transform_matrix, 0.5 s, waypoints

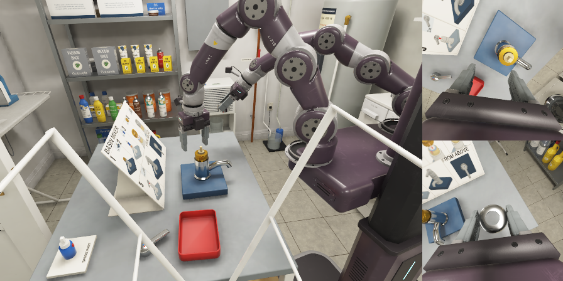R 554 250 227, 31 58 -75, 88 -47 0, 54. L 313 460 206, 4 2 -100, 15 -99 -2, 70. Base. Camera -393 651 643, 81 -29 -50, -35 -94 -3
right matrix: 0.357 0.880 0.312 0.554 0.662 -0.474 0.581 0.250 0.659 -0.001 -0.752 0.227; gripper: 0.054
left matrix: 0.988 0.149 0.039 0.313 0.148 -0.989 0.022 0.460 0.042 -0.016 -0.999 0.206; gripper: 0.070
base: 0.000 0.000 0.000

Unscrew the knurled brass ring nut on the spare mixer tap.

right matrix: 0.357 0.880 0.312 0.554 0.661 -0.474 0.581 0.250 0.660 -0.002 -0.752 0.228; gripper: 0.045
left matrix: 0.968 -0.251 0.005 0.343 -0.251 -0.968 0.005 0.430 0.004 -0.006 -1.000 0.198
